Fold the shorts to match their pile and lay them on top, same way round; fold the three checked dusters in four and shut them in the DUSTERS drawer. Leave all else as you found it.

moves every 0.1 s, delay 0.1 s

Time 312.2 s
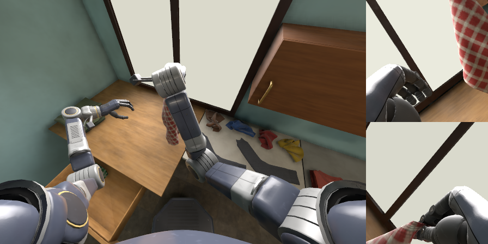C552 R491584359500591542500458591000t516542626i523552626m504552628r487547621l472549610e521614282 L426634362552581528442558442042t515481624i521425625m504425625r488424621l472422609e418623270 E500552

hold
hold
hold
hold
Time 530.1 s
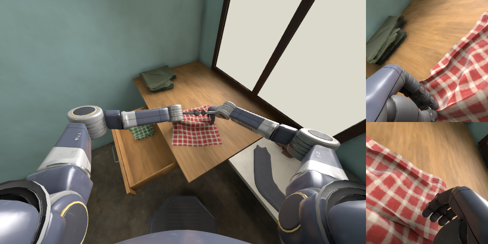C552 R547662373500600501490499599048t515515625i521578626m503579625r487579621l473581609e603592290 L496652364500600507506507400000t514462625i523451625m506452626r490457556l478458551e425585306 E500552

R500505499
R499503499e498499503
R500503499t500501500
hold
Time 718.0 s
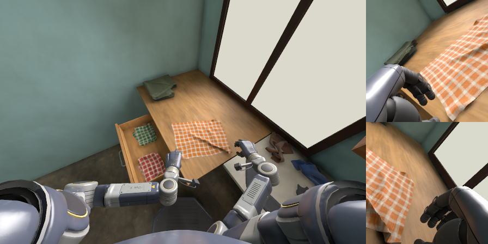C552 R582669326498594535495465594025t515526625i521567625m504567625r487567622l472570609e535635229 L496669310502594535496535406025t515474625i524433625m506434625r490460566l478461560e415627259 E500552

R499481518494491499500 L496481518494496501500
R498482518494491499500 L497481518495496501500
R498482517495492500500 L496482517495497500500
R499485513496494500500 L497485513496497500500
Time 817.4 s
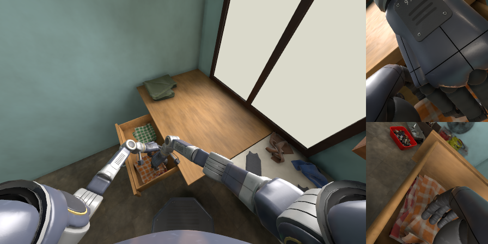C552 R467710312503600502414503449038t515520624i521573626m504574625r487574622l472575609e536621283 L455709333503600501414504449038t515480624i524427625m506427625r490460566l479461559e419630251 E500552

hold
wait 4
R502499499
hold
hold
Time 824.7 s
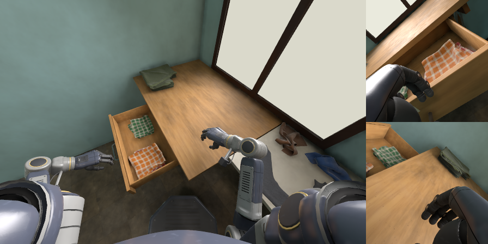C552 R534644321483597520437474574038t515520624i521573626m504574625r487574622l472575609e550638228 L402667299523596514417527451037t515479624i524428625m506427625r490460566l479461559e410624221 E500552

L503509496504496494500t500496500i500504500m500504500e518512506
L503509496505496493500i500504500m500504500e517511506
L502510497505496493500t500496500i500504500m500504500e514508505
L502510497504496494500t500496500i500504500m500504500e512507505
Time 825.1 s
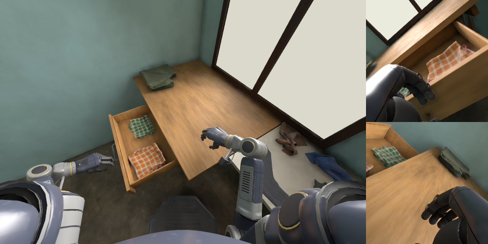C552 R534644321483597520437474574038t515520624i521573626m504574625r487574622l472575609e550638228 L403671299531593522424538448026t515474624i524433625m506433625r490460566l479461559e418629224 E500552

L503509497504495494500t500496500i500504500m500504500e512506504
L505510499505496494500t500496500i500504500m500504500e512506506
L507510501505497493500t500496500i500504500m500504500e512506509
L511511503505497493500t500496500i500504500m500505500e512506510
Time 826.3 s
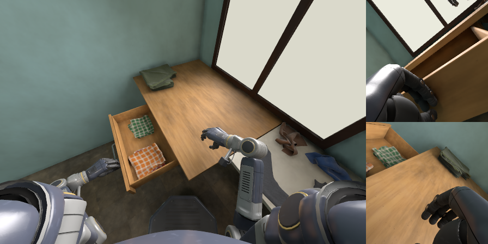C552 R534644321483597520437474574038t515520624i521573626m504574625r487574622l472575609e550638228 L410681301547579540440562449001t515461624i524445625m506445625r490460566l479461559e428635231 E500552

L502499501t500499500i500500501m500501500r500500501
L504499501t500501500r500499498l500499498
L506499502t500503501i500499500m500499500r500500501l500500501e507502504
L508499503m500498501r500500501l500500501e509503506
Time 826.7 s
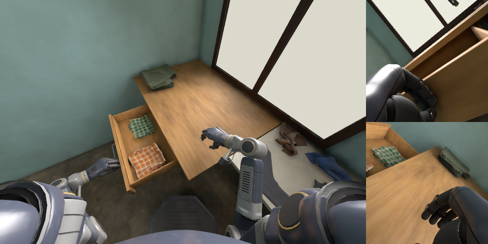C552 R534644321483597520437474574038t515520624i521573626m504574625r487574622l472575609e550638228 L411681302547579540440561449000t516459623i523446625m506446624r490460565l479461559e429635231 E500552

L509500504501500499500m500495502
L511501505
L515501508i501497501m501490504
L519501510i501496501m501489505e514504506
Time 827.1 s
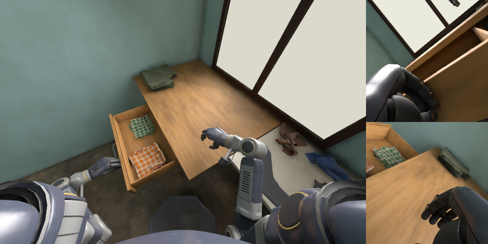C552 R534644322484597520437474574038t515520624i521573626m504574625r487574622l472575609e550638229 L414680303547578541441562449000t515462624i523447624m506451622r490460566l479461560e432636233 E500552

L520501511500501499500m501487505e515504506
L520501510i501495502m501486506
L520501510501500499500i501495502m501485506
L520501511m500485506
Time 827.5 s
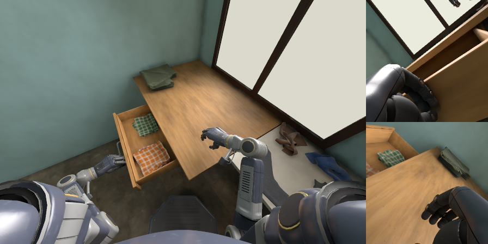C552 R534644322483597520437474574038t515520624i521573626m504574625r487574622l472575609e550638229 L420680307548578541441563449000t515463624i523446625m506449623r490460566l479461560e437637235 E500552

L520501511m500485505
L521500511501501499500i501496501m500485505
L521500511
L520500511501500499500m501485505
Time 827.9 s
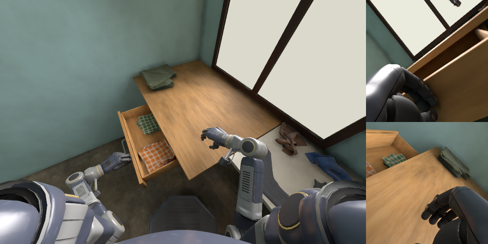C552 R534644322483597520437474574038t515520624i521573626m504574625r487574622l472575609e550638229 L426681311549576542442565450002t515463624i524444626m506447625r490460566l479461560e441638236 E500552

L520500511m501485504
L520500511501501499500m501485504
L520500511
L520500511501500499500
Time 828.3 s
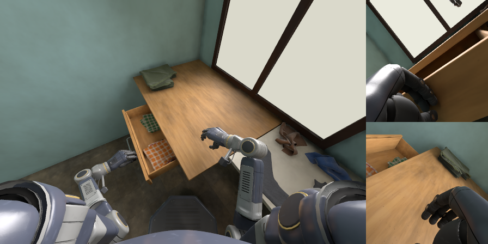C552 R534644322484597520437474574038t515520624i521573626m504574625r487574622l472575609e550638229 L433681315550575543443566451003t515463624i524443626m506445625r490460566l479461560e444639236 E500552

L520500510i500498500
L520499510501500499500i500499500
L520499511
L521500511i500499500
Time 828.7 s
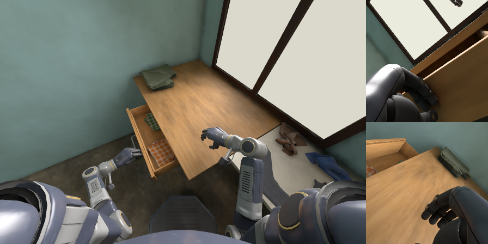C552 R534644322484597520437474574038t515520624i521573626m504574625r487574622l472575609e550638229 L439681319551574544444567451004t515463624i524443626m506444625r490460566l479461560e447639236 E500552

L521500510501501499500
L520500510i499500500
L520500510501500499500
L520500510501500499500
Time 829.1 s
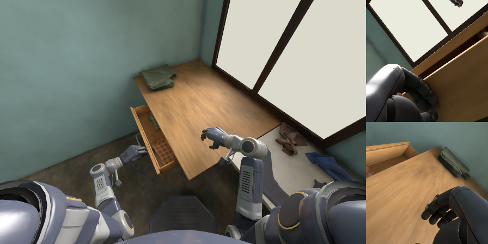C552 R534644322484597520437474574038t515520624i521573626m504574625r487574622l472575609e550638229 L446681323552573545445569453004t515463624i524443625m506444625r490460566l479461560e449639236 E500552

L520500511501501499500i500501500
L521500511501501499500
L520501510501500499500
L520501510501500499500
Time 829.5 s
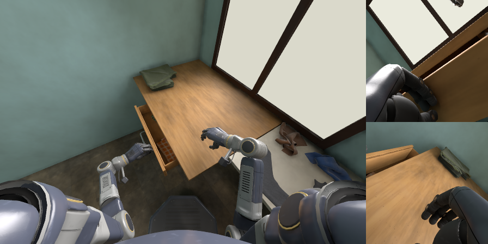C552 R534644322483597520437474574038t515520624i521573626m504574625r487574622l472575609e550638229 L453681327553571546446571454004t515463624i523444625m506444625r490460566l479461560e450639236 E500552

L520500510501500499500
L520500510
L520501510500500499500
L520501511501501499500
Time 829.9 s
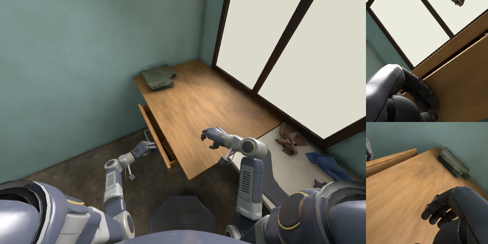C552 R534644322483597520437474574038t515520624i521573626m504574625r487574622l472575609e550638229 L460681331554569547448572455004t515463624i523444625m506444626r490460566l479461560e450639236 E500552

L519501510501501499500m500488504
L519501510
L516501508500500500500
L513501506500500500500m500489503
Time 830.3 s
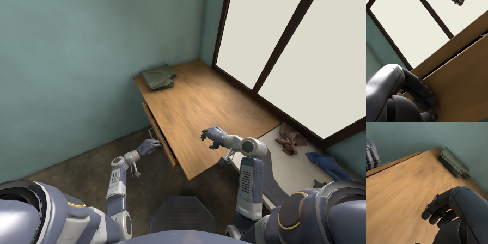C552 R534644322483597520437474574038t515520624i521573626m504574625r487574622l472575609e550638229 L466682335556567548449574456004t515463624i523444625m506443626r490460566l479461560e448639236 E500552

L508500504
Lm500490503
hold
Lm500490503
L504500502m500491503
L505500502
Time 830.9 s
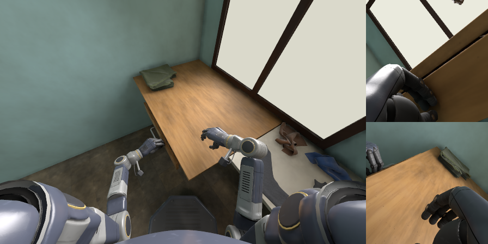C552 R534644322483597520437474574038t515520624i521573626m504574625r487574622l472575609e550638229 L469682336556567548450574456004t515463624i523444625m506443626r490460566l479461560e447639237 E500552

L505500502
L506500503m501491503
L508500504
L508501504
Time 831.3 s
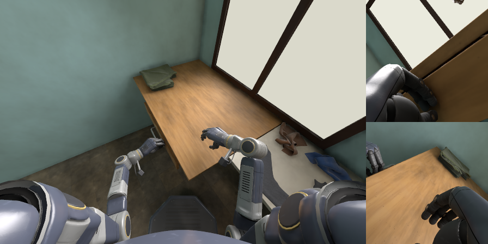C552 R534644322483597520437474574038t515520624i521573626m504574625r487574622l472575609e550638229 L469682337556567549450574456004t515463624i523444625m506444625r490460566l479461560e447639237 E500552

L508501503i501500500
L508501503
L508501503m500491503
L507501503
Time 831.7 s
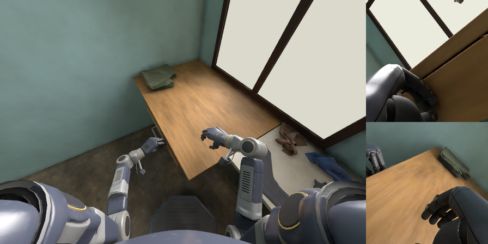C552 R534644322483597520437474574038t515520624i521573626m504574625r487574622l472575609e550638229 L471682338556567549450574456004t515463624i524444625m507444625r490460566l479461560e447639237 E500552

L507501503
hold
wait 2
Lm500492503
L506501502
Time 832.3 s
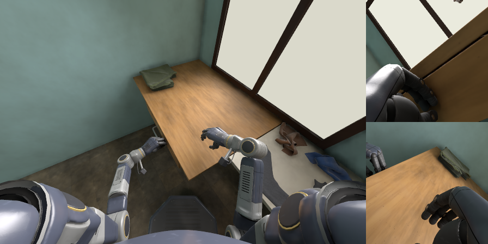C552 R534644322483597520437474574038t515520624i521573626m504574625r487574622l472575609e550638229 L472682338556567549450574456003t515463624i524444625m506444625r490460566l479461560e446639237 E500552

L507501503
hold
L506501502
Li500498501
Lm500490503
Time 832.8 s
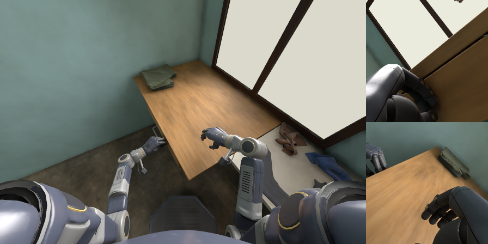C552 R534644322483597520437474574038t515520624i521573626m504574625r487574622l472575609e550638229 L473681339556567549450575456002t515463624i523446625m506446624r490460566l479461560e446639237 E500552

hold
Li500497501m501489504
L507501503m501488504
L508501503i500496501
L509502503
Li501495501m501486504
Li501494502m501485505
Li501493502
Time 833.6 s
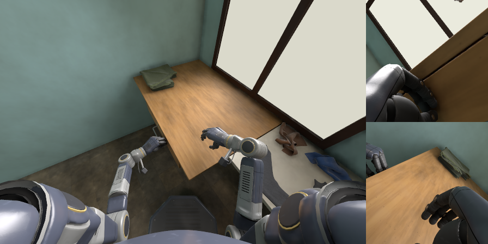C552 R534644322484597520437474574038t515520624i521573626m504574625r487574622l472575609e550638229 L473681339556566549450575456001t515463624i523447624m506447624r490460566l479461560e446639238 E500552

R502500500t500496500i500505499m500504500r500504500l500505500 L507502502t500504500i501488502m500479505
R501498499t500487500i500513499m500513500r500513500l500513500 L504501499t500513500i501481501m500469504
R500496497500501500500t500479500i500521500m500519500r500516501l500518498 L499499495t500521500i501467500m499457501
R499494495500502500500t500477501i500525500m500525500r500522500l500520494 L493495491499501501500t500526500i501459498m498450498
R499492493500503501500t500481499m500521500r500522499l500516493 L489493487499501502500t500527500i499456495m498450494
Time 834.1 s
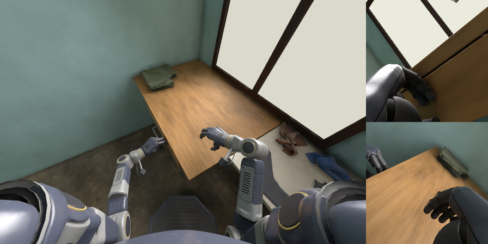C552 R534643320484597520438474574069t515505624i521590626m504589625r487588623l472591608e550638228 L471682337556567549450574456034t515478625i523429625m505427625r490460566l479461560e447639236 E500552

R499491492500503501500t500487498 L487494485498501502500t500524500i498452489m499454490
R498491492500503500500i500504499 L484494484498501502500t500518499i498459486m500465490
R497491492500503500500i500503499 L482494484t500514498i499473487m501481495
R497490492 L481494485499500502500i501499500m502510506
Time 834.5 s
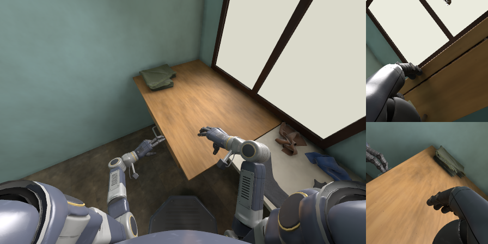C552 R532639317484597521442474577096t515489623i521605625m504606625r487607622l472604602e547637225 L463679330555569547448572455096t515506624i521375613m504373616r490460566l479461560e452639235 E500552

R497490493501502500500 L483489487498500503500i503515510m502520510
R498491495501503500500 L485483489497499503500i503519512m501520508
R498491495501502501500 L487480490497499503500
R498491495501502501500 L488480490497499503500i500510505m500505501
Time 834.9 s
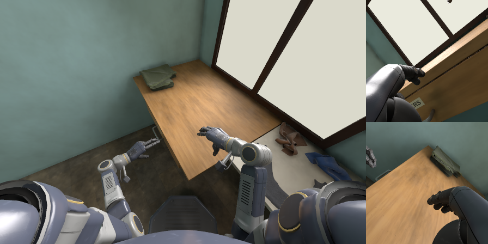C552 R531635315485596522445473579096t515488623i521606624m504606625r487607621l472604602e546637223 L456674325551573545445568452096t515512623i524387621m506391625r490460566l479461560e458639234 E500552

R497490495501502501500 L489479490496499503500
R497490494501502501500 L489478491496499503500e509499503
R497491494501502500500 L488478491497498504500e506499503
R497491495500502500500 L488479491497498504500e502499501
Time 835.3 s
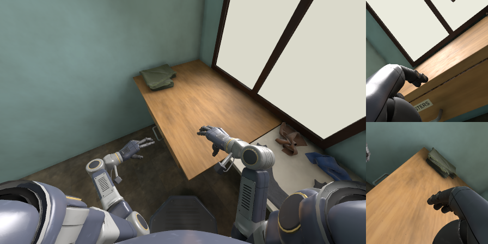C552 R530631313484596524448471580096t515488623i521606624m504606625r487607621l472604602e546636222 L450665321546578542443563447096t515512623i524396625m506394625r490460566l479461560e462638235 E500552

R498490495500502500500 L489479491497499503500e499500501
R498490495501502501500 L488479491497499503500
R497491495501502501500 L489479491497499503500
R497491494501502501500 L489478491497499503500
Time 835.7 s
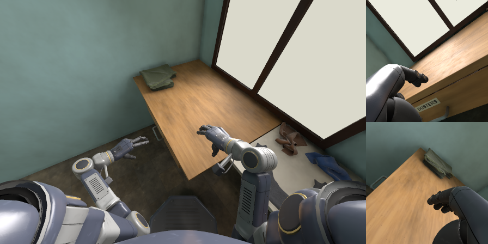C552 R529627311484595525451470582096t515488623i521606624m504606625r487607621l472604602e546636222 L444656317541582539441557442096t515512623i524396625m506394625r490460566l479461560e462638235 E500552

R498491494501502500500 L488478490497499503500
R498491495501502500500 L489479491498499503500
R498492496501502500500 L491483493498499503500
R499495497 L494488495498499502500
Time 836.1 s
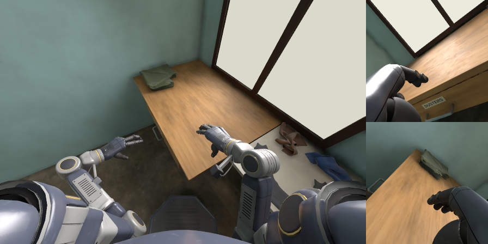C552 R528623309485595527454469583096t515488623i521606624m504606625r487607621l472604602e547636221 L439646313536586537440551439096t515512623i524396625m506394625r490460566l479461560e459639236 E500552

R499497498 L497494496
hold
hold
hold
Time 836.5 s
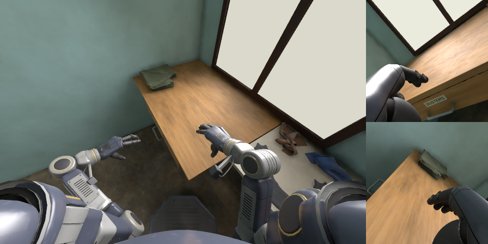C552 R527622309485595527454469583096t515488623i521606624m504606625r487607621l472604602e547636222 L438644312535587535439550438096t515512623i524396625m506394625r490460566l479461560e457639236 E500552

hold
hold
hold
R500500499
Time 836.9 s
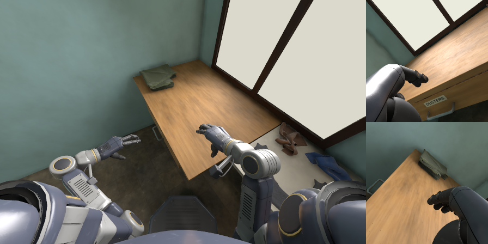C552 R527622309485595527454469583096t515488623i521606624m504606625r487607621l472604602e547636222 L438644312535587535439550438096t515512623i524396625m506394625r490460566l479461560e457639236 E500552

hold
hold
